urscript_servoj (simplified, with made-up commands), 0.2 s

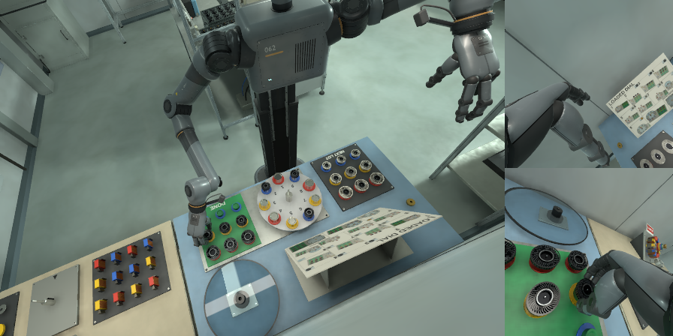R joints -15 50 -15 100 11 -49 61, 463 -468 12, 0 0 -100, 87 -50 0, 39, tips 17 18 123, 26 73 125, 6 73 125, -13 42 57. L joints 70 99 -41 112 -87 78 -144, 501 252 491, 0 0 -100, -100 0 0, 96, tips 17 13 122, 29 -106 123, 6 -107 125, -13 -40 67. Torso joints 849. Base. Camera 829 -240 932, -55 2 -83, 24 96 -14
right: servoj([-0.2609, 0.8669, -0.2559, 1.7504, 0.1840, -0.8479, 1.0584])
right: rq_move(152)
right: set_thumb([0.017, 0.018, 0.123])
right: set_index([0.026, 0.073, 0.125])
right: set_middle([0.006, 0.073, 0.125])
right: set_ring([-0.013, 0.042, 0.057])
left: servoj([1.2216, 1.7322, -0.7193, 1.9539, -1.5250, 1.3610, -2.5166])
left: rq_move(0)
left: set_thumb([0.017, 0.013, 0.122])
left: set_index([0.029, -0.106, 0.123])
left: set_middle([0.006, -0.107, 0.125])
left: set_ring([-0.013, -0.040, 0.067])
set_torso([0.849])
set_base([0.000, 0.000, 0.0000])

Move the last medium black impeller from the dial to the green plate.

right: servoj([-0.2570, 0.8502, -0.2642, 1.7287, 0.1626, -0.8319, 1.0637])
right: rq_move(191)
right: set_thumb([0.018, 0.031, 0.121])
right: set_index([0.025, 0.067, 0.124])
right: set_middle([0.006, 0.067, 0.123])
right: set_ring([-0.013, 0.041, 0.058])
left: servoj([1.2227, 1.7302, -0.7195, 1.9537, -1.5263, 1.3626, -2.5155])
set_base([0.000, 0.000, 0.0006])
